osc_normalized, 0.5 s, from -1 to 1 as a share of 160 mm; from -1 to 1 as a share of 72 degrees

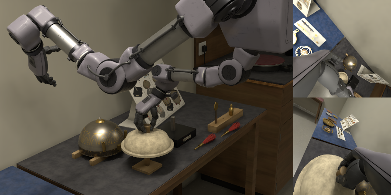R 538 -107 958, 0 0 -100, 50 86 0, 16, tips 15 29 124, 22 59 126, 5 62 125, -12 43 56, -28 40 51. L 656 229 1296, 6 -96 -28, -40 -28 87, 96, tips 15 12 123, 26 -105 124, 5 -106 125, -16 -106 122, -40 -102 103. Base. Camera -483 1146 1674, 59 -73 -34, -78 -62 -3

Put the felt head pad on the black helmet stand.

[0.000, 0.000, 0.000, 0.000, 0.000, 0.000, 0.96, 0.000, 0.000, 0.000, 0.000, 0.000, 0.000, 0.000, 0.000, 0.000, 0.000, 0.000, 0.000, 0.000, 0.000, 0.000, 0.000, 0.000, 0.000, 0.000, 0.000, 0.000, -1.00, 0.000, 0.000, 0.000, 0.000, 0.000, 0.000, 0.000, 0.000, 0.000, 0.000, 0.000, 0.000, 0.000, 0.000, 0.000, 0.243, -0.635, 0.000]
